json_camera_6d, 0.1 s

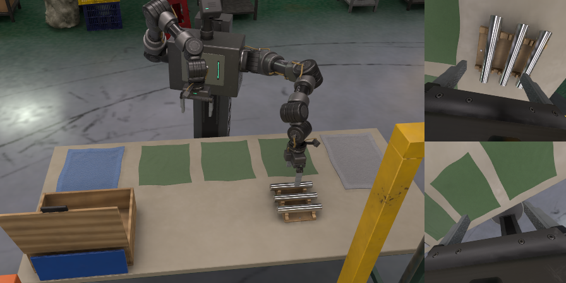R -67 -130 1756, -2 78 63, -98 -15 16, 110. L 328 130 1653, 0 81 58, 12 58 -81, 110. Base. Camera 1259, 1 -78 -63
{"right": {"position": [-0.067, -0.130, 1.756], "rotation": [-0.213, 0.613, -0.761, -0.977, -0.146, 0.156], "gripper": 0.110}, "left": {"position": [0.328, 0.130, 1.653], "rotation": [0.993, -0.066, 0.097, 0.117, 0.579, -0.807], "gripper": 0.110}, "base": [0.000, 0.000, 0.000]}

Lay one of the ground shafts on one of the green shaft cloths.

{"right": {"position": [-0.067, -0.129, 1.756], "rotation": [-0.213, 0.612, -0.761, -0.977, -0.146, 0.156], "gripper": 0.110}, "left": {"position": [0.334, 0.120, 1.662], "rotation": [0.994, -0.056, 0.094, 0.108, 0.619, -0.778], "gripper": 0.110}, "base": [0.000, 0.000, 0.000]}
